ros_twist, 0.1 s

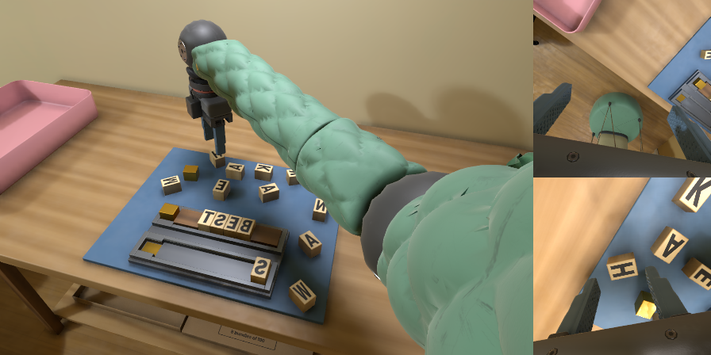R 898 -236 869, 0 0 -100, -93 -37 0, 53. L 754 116 1126, 0 0 -100, 0 -100 0, 110. Camera 271 -253 1305, 74 -12 -66, -15 -99 1

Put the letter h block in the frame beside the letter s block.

right_twist: {linear: {x: -0.001, y: -0.002, z: -0.023}, angular: {x: 0.00, y: 0.00, z: 0.00}}
right_gripper: {position: 0.053}
left_twist: {linear: {x: 0.000, y: 0.001, z: 0.000}, angular: {x: 0.00, y: 0.00, z: 0.00}}
left_gripper: {position: 0.110}
